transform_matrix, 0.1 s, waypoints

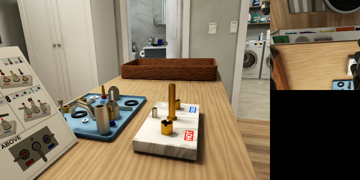R 364 -360 1191, 0 0 -100, 0 100 0, 152, tips 0 -92 176, 30 90 178, 0 90 178, -30 90 178. Base. Camera 496 537 1117, 43 -86 -28, -90 -43 -5
matrix: -1.000 0.000 0.000 0.364 0.000 1.000 0.000 -0.360 0.000 0.000 -1.000 1.191; gripper: 0.152; thumb: 0.000 -0.092 0.176; index: 0.030 0.090 0.178; middle: 0.000 0.090 0.178; ring: -0.030 0.090 0.178
base: 0.000 0.000 0.000

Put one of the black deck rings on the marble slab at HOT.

stay
